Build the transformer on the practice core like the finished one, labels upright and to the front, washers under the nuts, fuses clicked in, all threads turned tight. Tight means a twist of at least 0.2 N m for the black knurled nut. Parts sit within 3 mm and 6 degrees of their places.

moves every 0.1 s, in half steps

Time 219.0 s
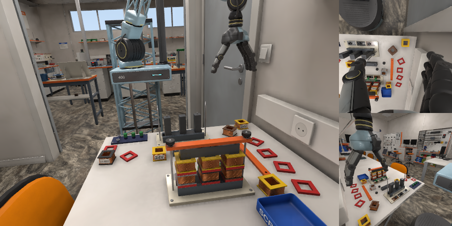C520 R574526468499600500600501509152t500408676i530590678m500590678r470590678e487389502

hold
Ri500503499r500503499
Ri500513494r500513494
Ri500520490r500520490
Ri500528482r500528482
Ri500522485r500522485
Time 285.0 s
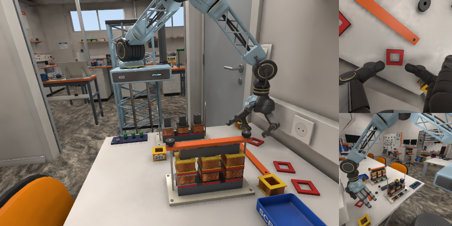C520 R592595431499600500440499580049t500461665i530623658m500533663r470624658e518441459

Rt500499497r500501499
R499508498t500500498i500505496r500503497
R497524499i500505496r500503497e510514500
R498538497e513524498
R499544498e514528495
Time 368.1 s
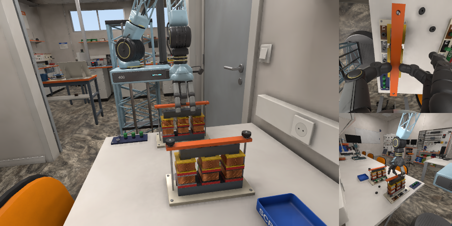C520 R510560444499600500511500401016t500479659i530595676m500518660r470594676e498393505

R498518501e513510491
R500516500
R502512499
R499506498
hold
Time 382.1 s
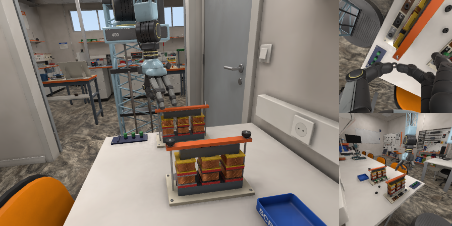C520 R481553441500600500560500420007t500482658i530600673m500512660r470601673e474368443

R509500496
hold
hold
R498512501495500496500
R499522503487502492500e427530453
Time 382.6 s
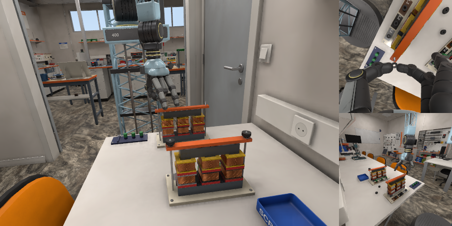C520 R483554440501600499560498420007t500482658i530600673m500512660r470601673e473369442

R498524501490502492500e436532457
R500520500
R504514499499500498500
R501510502
R497508499
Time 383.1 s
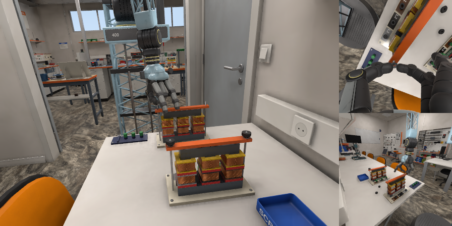C520 R483559440504600494559493420007t500482658i530600673m500512660r470601673e465375435

R497506499
R499508498
R500510500
R500514500
R500514500
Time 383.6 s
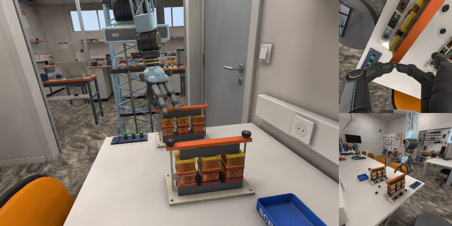C520 R483561440504600494559493420007t500482658i530600673m500512660r470601673e464378433

R500514500
R500512500
R500508500
hold
hold
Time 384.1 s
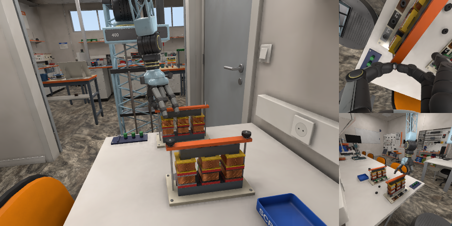C520 R483564440504600494559493420007t500482658i530600673m500512660r470601673e464381431

Rt500503499i500500501r500499500
R500502500t500501499m500498499
Rt500499500i500499500m500501500r500501500
Ri500499500r500501500
Rm500501500
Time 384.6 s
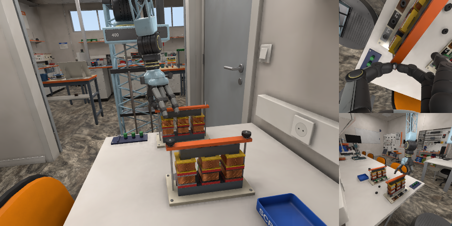C520 R483564440504600494559493420008t500482658i530599674m500513660r470602673e464381431

Rt500498500m500502500
Rt500497500m500503500
R500494500t500493500i500505497m500506500r500504498
R498480501t500493501i500514492m500506500r500513492
R488462504500494500500t500497500i500515491m500504500r500516490
